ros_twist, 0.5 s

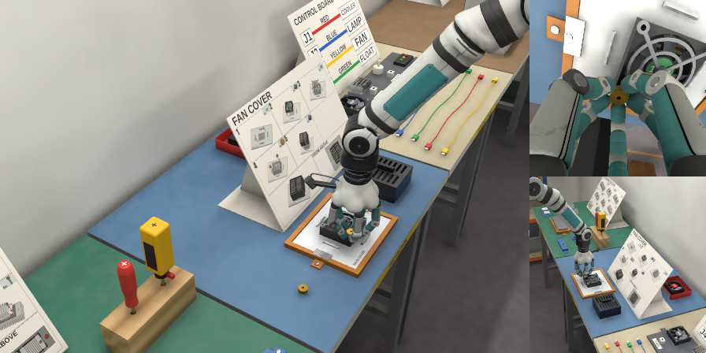R 472 350 55, 0 0 -100, -26 -97 0, 19, tips 0 -17 146, 18 -5 146, 10 15 146, -9 14 146, -16 -5 146. Base. Camera -206 1064 922, 66 -46 -59, -58 -81 -1

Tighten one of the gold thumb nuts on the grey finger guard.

twist: {linear: {x: 0.000, y: -0.001, z: -0.001}, angular: {x: 0.01, y: -0.01, z: 1.96}}
gripper: {position: 0.033}
thumb: {thumb_x: 0.000, thumb_y: -0.013, thumb_z: 0.000}
index: {index_x: 0.013, index_y: -0.005, index_z: 0.002}
middle: {middle_x: 0.008, middle_y: 0.011, middle_z: 0.002}
ring: {ring_x: -0.012, ring_y: 0.013, ring_z: 0.002}
little: {little_x: -0.017, little_y: -0.006, little_z: 0.002}
cmd_vel: {linear: {x: 0.000, y: 0.000}, angular: {z: 0.000}}
